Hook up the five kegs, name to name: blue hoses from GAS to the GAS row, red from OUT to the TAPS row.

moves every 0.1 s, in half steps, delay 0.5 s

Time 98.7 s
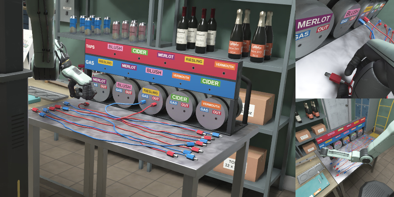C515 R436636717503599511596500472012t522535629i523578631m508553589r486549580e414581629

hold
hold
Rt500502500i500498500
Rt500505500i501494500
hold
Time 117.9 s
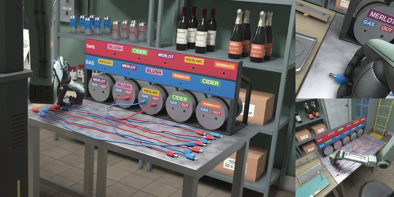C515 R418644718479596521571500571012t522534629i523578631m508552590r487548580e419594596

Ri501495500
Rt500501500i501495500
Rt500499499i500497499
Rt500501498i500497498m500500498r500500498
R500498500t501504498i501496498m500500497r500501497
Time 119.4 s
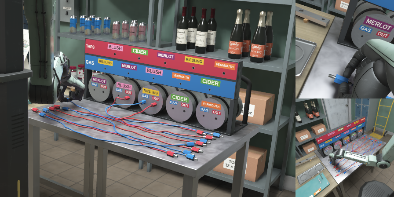C515 R418638718480596521571500571003t522539628i524570631m508553585r487549576e419594596

R512424499502520500500
R528436496502526500500
R547460494502534500500
R557476494502536500500
R561484495502536498500
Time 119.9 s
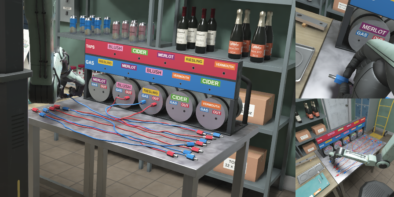C515 R419632718480596522573500568003t522539628i524570631m508553585r487549576e419594597

R564490497502536498500
R566492499502536498500
R570494502502536498500
R572496502502536498500
R566500499502536498500
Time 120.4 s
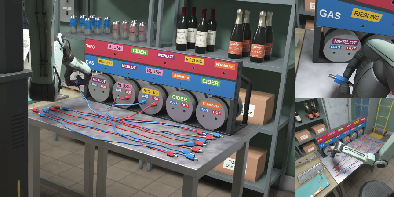C515 R430619717487595529590498544003t522539628i524570631m508553585r487549576e418593601

R557502494502536498500
R547504488500536496500
R537504483500536496500
R530506476500536498500
R524508474500536498500
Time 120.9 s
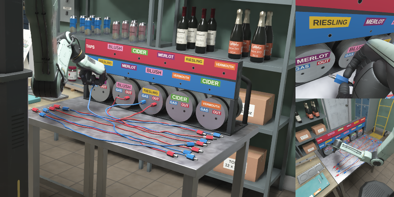C515 R449618717499594534599497511003t522539628i524570631m508553585r487549576e420591607

R520510474498536498500
R516518475498536498500
R517536491500534496500
R517550507502530496500
R513548513502524498500
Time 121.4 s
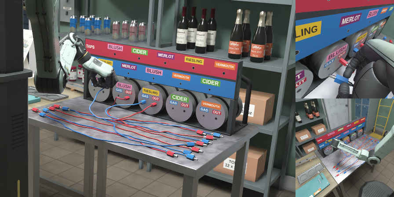C515 R461619713513593533597495476003t522539628i524570631m508553585r487549576e421589613

R509536513502516498500
R506520506
hold
R500500500
hold
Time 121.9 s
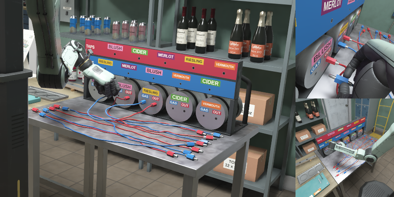C515 R467628710525593528584493447003t522539628i524570631m508553585r487549576e422586620

hold
R505502510502500500500
R511502519502502500500
R513502519
R513502515
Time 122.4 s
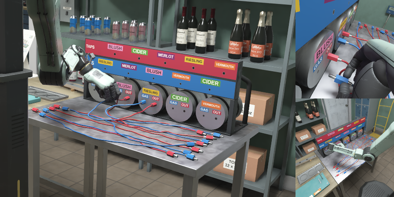C515 R468632711527592527582493443003t522539629i524570631m508553585r487549576e422584624

R511502513
R509500511
R509500511
R509502511
R508502507
